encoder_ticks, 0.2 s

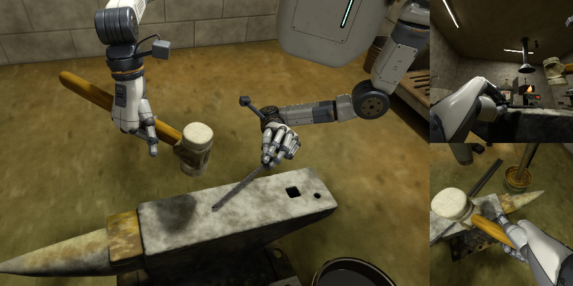R joints 68 52 -68 84 84 -76 39, 477 -199 86, -44 33 -84, 88 0 -47, 0, tips 64 96 78, 21 34 77, 5 31 63, -11 29 57, -27 32 62. L joints 6 1 -77 67 -97 -106 145, 364 11 13, 98 7 -21, -13 -57 -81, 0, tips 14 -40 124, 24 -53 126, 5 -53 126, -10 -43 56, -22 -41 51. Torso joints 456. Camera 850 93 539, -64 -29 -71, -47 88 6
2820,2637,1274,3001,3009,1182,2487,0,64,96,78,21,34,77,5,31,63,-11,29,57,-27,32,62,2118,2064,1169,2812,941,845,3694,0,14,-40,124,24,-53,126,5,-53,126,-10,-43,56,-22,-41,51,456

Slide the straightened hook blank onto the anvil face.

2812,2651,1287,3006,3029,1199,2474,0,64,96,79,22,31,66,6,33,57,-12,32,50,-27,34,59,2129,2066,1155,2763,905,833,3642,0,17,-59,116,22,-44,121,6,-45,121,-10,-43,55,-21,-41,51,456
